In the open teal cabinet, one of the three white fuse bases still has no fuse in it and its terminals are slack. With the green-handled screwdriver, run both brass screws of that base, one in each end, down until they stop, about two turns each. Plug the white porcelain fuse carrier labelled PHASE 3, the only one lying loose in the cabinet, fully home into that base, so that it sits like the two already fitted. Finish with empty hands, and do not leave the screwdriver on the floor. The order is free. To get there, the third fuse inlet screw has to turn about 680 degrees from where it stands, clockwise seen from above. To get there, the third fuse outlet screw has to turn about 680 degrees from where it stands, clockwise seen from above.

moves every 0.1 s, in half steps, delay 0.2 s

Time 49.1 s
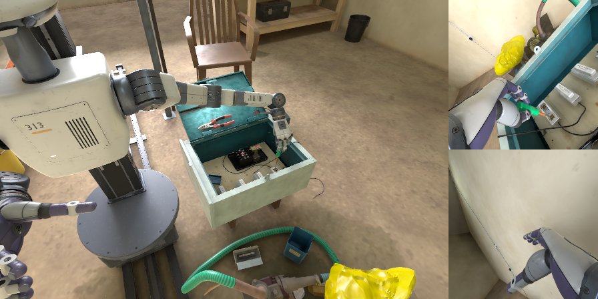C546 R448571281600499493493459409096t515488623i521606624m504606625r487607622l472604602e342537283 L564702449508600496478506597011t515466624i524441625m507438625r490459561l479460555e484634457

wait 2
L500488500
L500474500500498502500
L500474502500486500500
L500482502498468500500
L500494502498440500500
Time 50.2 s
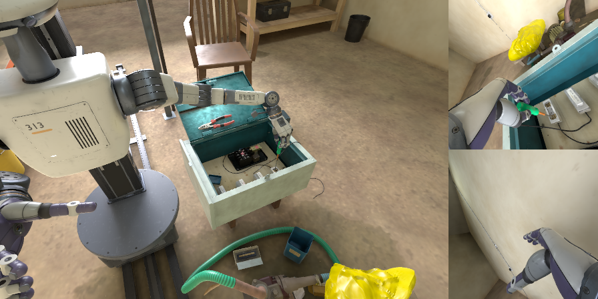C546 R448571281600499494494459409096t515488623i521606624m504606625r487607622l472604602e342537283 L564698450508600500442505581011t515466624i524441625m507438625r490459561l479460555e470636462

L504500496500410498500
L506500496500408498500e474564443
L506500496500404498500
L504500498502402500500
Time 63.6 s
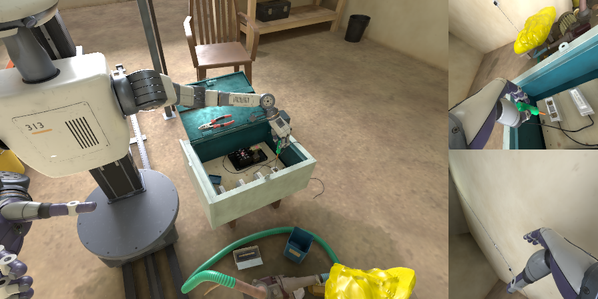C546 R448571281600499493493459409096t515488623i521606624m504606625r487607622l472604602e342537283 L564697449510599506427503568011t516466624i524441625m507438625r490459561l479460555e463638463

L506500496498412498500
L506500498500412500500
L506500498500412500500e504572420
L508500500502410500500
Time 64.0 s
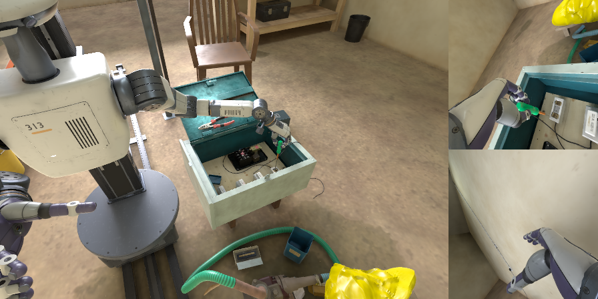C546 R448571281600499493493459409096t515488623i521606624m504606625r487607622l472604602e342537283 L564697448506599510401504512011t516466624i524441625m507438625r490459561l479460555e456650455

L506502500502410500500
L506500500502412502500
L504500500500428502500
L504500500502450502500
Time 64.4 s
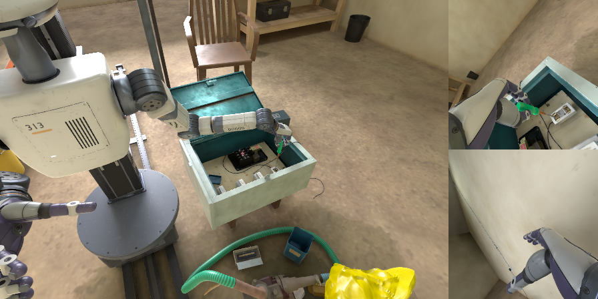C546 R448571281600499493493459409096t515488623i521606624m504606625r487607622l472604602e342537283 L566697449499599511413505451011t516466624i524441625m507438625r490459561l479460555e462662436

L500502500502474502500
hold
hold
L500500500
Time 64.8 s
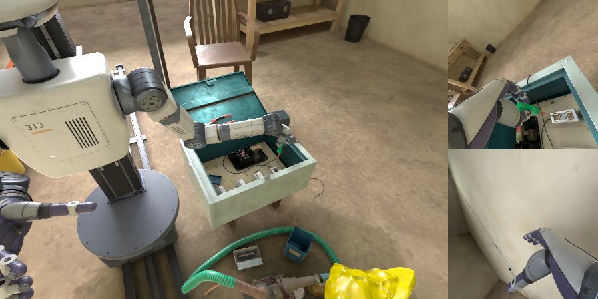C546 R448571281600499493493459409096t515488623i521606624m504606625r487607622l472604602e342537283 L566697449496599511426505433011t516466624i524441625m507438625r490459561l479460555e467664429

hold
hold
L498504502498502500500
L496508504496504500500
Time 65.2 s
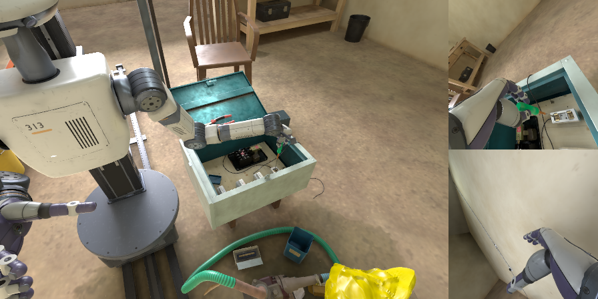C546 R448571281600499493494459409096t515488623i521606624m504606625r487607622l472604602e342537283 L566697448496599511426505433011t516466624i524441625m507438625r490459561l479460555e467664429

L496514502498506500500
L498514498498510498500
L498516498
L498516500
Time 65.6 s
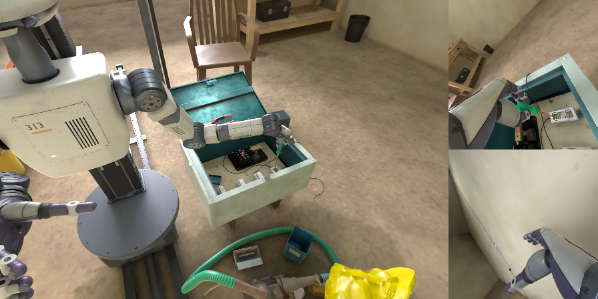C546 R448571281600499493493459409096t515488623i521606624m504606625r487607622l472604602e342537283 L565700449497599510423504436011t516466624i524441625m507438625r490459561l479460555e465664430

hold
L500504498
hold
hold
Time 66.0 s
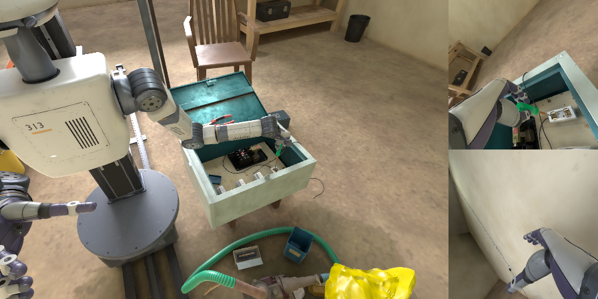C546 R448571281600499493493459409096t515488623i521606624m504606625r487607622l472604602e342537283 L565702449497600509423504437011t516466624i524441625m507438625r490459561l479460555e464665430

L500500502
hold
hold
hold
L500502500
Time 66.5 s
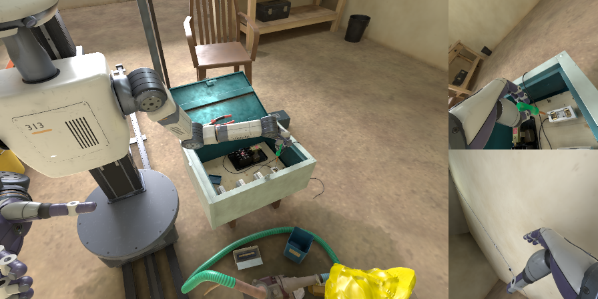C546 R448571281600499493493459409096t515488623i521606624m504606625r487607622l472604602e342537283 L565702449497600509423504437011t516466624i524441625m507438625r490459561l479460555e464665430

L500504500
L500504500
L500504500
hold
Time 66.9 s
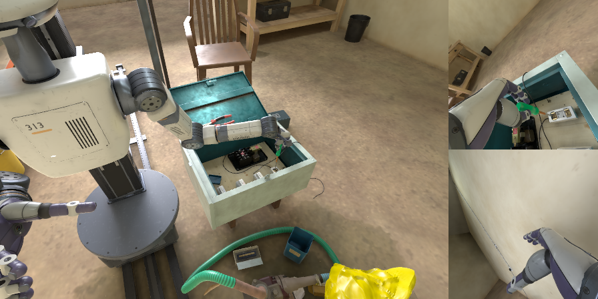C546 R448571281600499493493459409096t515488623i521606624m504606625r487607622l472604602e342537283 L565702449497600509423504437011t516466624i524441625m507438625r490459561l479460555e464665430

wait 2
L498502500500508500500
L498502500500516500500
L498502502500528500500
L500502502500540500500e479482545
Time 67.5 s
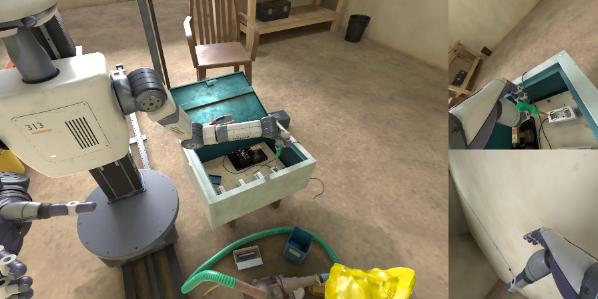C546 R448571281600499493493459409096t515488623i521606624m504606625r487607622l472604602e342537283 L565703449498599510420504440011t516466624i524441625m507438625r490459561l479460555e463664431

L498502502500544500500
L498502500500546500500
L498502500500546500500
L500502502500546500500
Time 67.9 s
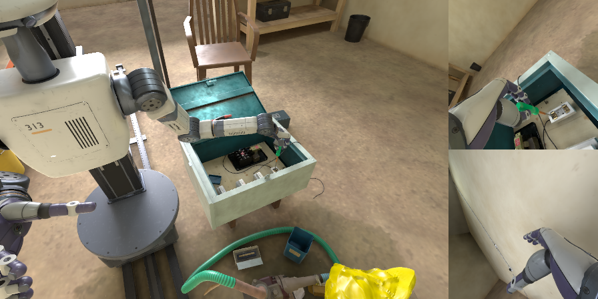C546 R448571281600499494494459409096t515488623i521606624m504606625r487607622l472604602e342537283 L565703449500599510407504464011t516466624i524441625m507438625r490459561l479460555e459660441

L498502502498546500500
L498502502498544500500
L498502502500534500500
L500502500500522500500
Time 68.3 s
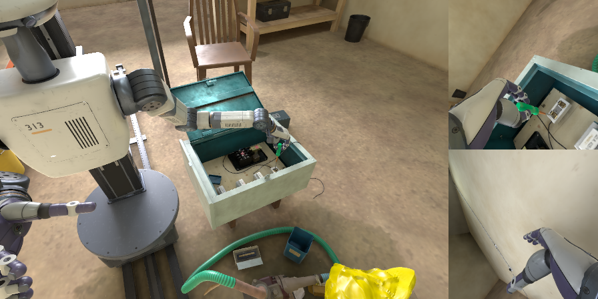C546 R448571281600499494494459409096t515488623i521606624m504606625r487607622l472604602e342537283 L565703449503599510400504496011t516466624i524441625m507438625r490459561l479460555e457653451

L500502500498510500500
L500502500498504500500
hold
hold
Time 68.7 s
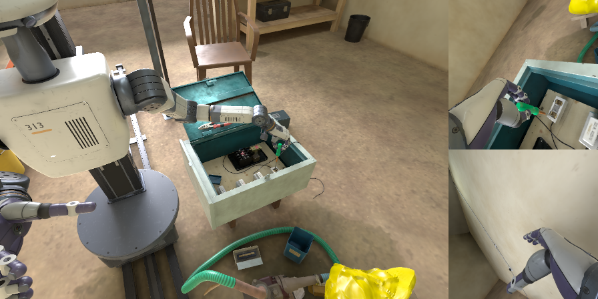C546 R448571281600499493493459409096t515488623i521606624m504606625r487607622l472604602e342537283 L565703449505599509401504510011t516466624i524441625m507438625r490459561l479460555e457651454

L500494500
L500488500500498500500
L502488500500490500500
L502494500500476500500
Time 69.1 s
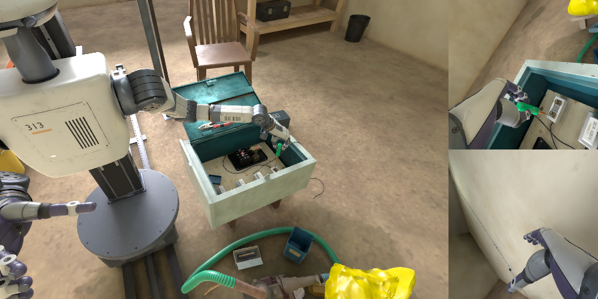C546 R448571281600499493493459409096t515488623i521606624m504606625r487607622l472604602e342537283 L564702449505600509401504510011t516466624i524441625m507438625r490459561l479460555e457650454

L502500498500454500500
L504500498500436500500
L504500498500428500500
L504498500502430500500
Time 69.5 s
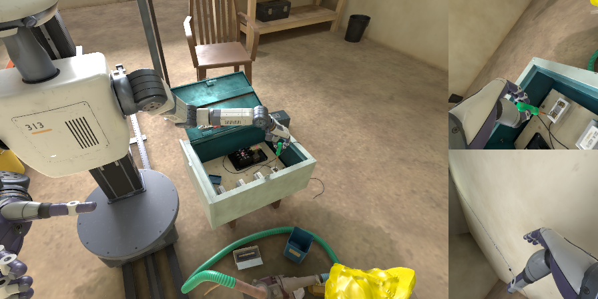C546 R448571281600499493493459409096t515488623i521606624m504606625r487607622l472604602e342537283 L565701449502600509402504480011t516466624i524441625m507438625r490459561l479460555e458657446

L502498500502444500500
L502498500502464500500
L500502500502492500500
L500504498502514500500
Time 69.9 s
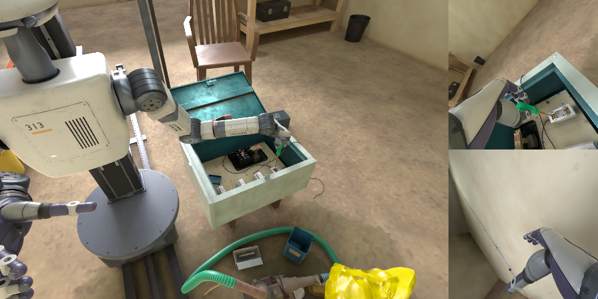C546 R448571281600499493493459409096t515488623i521606624m504606625r487607622l472604602e342537283 L565701449498600510417504444011t516466624i524441625m507438625r490459561l479460555e463663434

L498504500500516502500
L500504500
L500504500
L500504500
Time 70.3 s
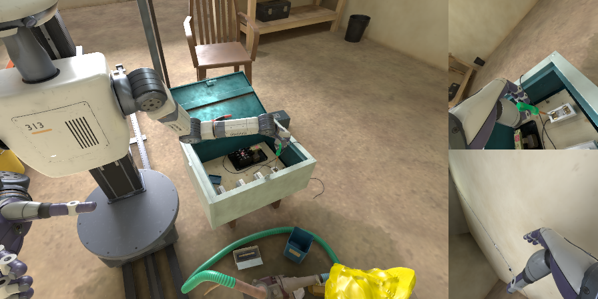C546 R448571281600499493494459409096t515488623i521606624m504606625r487607622l472604602e342537283 L565702449498599510413503450011t516466624i524441625m507438625r490459561l479460555e462662436

L500504500
hold
L500502500
L500504500
